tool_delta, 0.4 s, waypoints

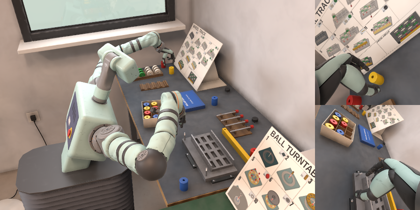R 44 748 1015, -3 100 -5, 45 6 89, 28, tips 13 11 105, 13 67 106, 6 37 62. L 26 786 1765, -1 100 -1, -90 -1 -43, 29, tips 12 -11 104, 12 -68 105, 6 -37 62. Base. Camera 1648, -3 53 85, 100 6 0

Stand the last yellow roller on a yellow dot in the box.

R426366516494499481501t500500500i500500500m500500500 L486480499501499496500t500500500i500500500m500500500 B500500500
